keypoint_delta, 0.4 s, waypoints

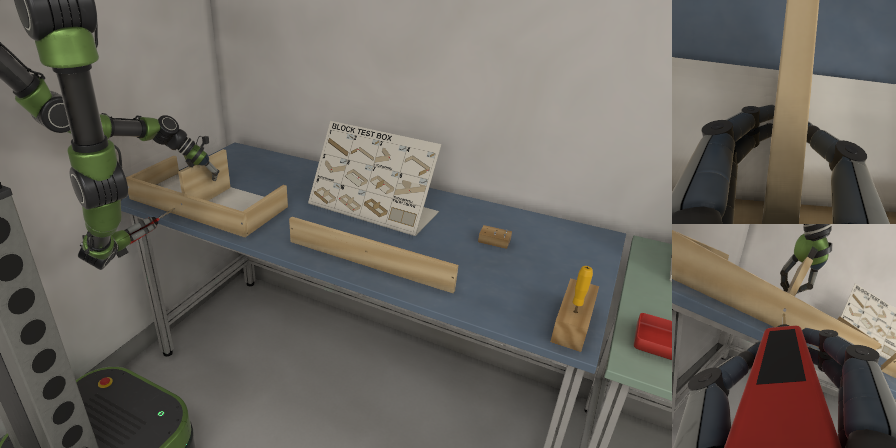R -607 857 1467, 50 3 87, 74 -53 -41, 35, tips 0 -26 144, 12 26 146, -12 26 146. L -452 813 1735, 23 88 42, 87 0 -49, 14, tips 0 16 145, 12 -15 146, -12 -16 146. Base. Camera 905, 0 50 86, 100 1 0

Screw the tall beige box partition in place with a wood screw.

R492500485512492494490508507t500540478i500467487m500466487 L499501500518500491485500509t500510500i500491500m500491500 B500500500
